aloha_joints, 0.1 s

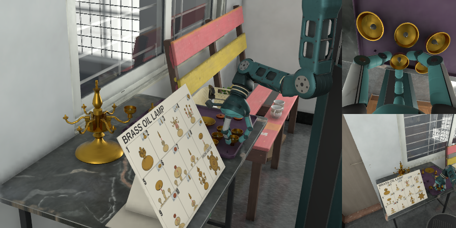R joints 74 -11 101 38 -100 77, 202 -181 37, -1 0 -100, -84 -54 1, 38, tips 0 -27 152, 24 14 152, -24 14 152. Torso joints 732. Base. Camera 843 1061 718, -29 -87 -40, -95 30 3
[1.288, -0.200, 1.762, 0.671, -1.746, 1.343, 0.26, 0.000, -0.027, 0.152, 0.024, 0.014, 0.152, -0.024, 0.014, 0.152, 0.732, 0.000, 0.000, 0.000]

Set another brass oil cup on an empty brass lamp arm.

[1.288, -0.200, 1.762, 0.671, -1.746, 1.342, 0.15, 0.000, -0.019, 0.149, 0.015, 0.009, 0.149, -0.015, 0.008, 0.148, 0.732, 0.000, 0.000, 0.000]
